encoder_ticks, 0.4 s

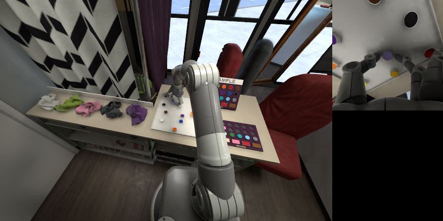R joints -14 50 -2 77 -14 61 -47, 705 156 30, 1 1 -100, 73 68 2, 38, tips 0 -32 176, 30 122 160, 0 30 178, -30 124 157. Torso joints 758. Base. Camera 16 165 771, 62 6 -78, 10 -99 0
1884,2617,2029,2926,1889,2739,1508,38,0,-32,176,30,122,160,0,30,178,-30,124,157,758,0,0,2048

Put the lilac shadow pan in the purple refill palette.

1884,2617,2029,2925,1889,2738,1508,29,0,-28,176,30,124,158,0,24,178,-30,123,158,758,0,0,2048
